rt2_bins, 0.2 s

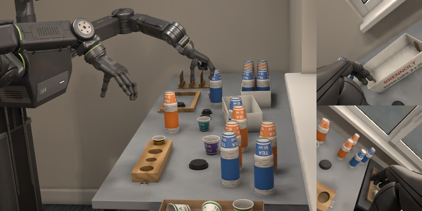R 471 -203 275, 0 0 -100, 100 0 0, 81, tips 13 -10 103, 18 89 104, 3 90 105, -11 90 102, -24 88 86. L 530 406 177, 0 0 -100, -89 -46 0, 52, tips 12 -7 105, 20 -72 105, 5 -72 105, -8 -34 55, -18 -33 50. Base. Camera 1116 -1492 653, -36 89 -28, 93 36 -7

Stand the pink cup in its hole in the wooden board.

0 128 128 128 128 128 128 0 128 128 128 128 128 128 128 128 128 128 128 128 128 128 128 122 165 134 128 127 135 90 128 128 128 128 128 128 128 128 128 128 128 128 128 128 128 128 128 128
